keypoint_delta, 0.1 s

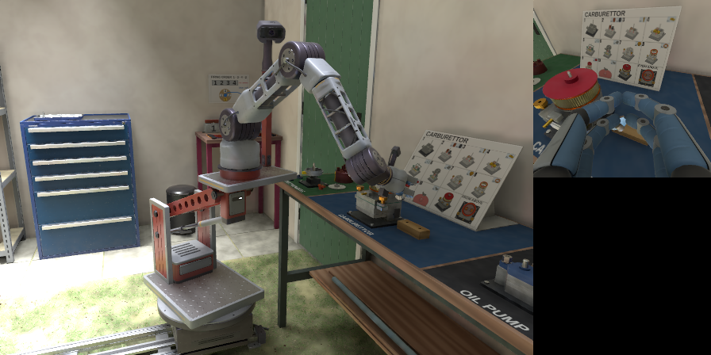R 419 321 1150, 66 40 64, 69 1 -72, 0, tips 19 -6 146, 18 7 146, -18 12 147, -18 -10 147. Base. Camera 473, 0 25 97, 100 -1 0

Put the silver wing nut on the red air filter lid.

R482501533533462485531469473t500502499i500497499m500493498r500507498 B500500500
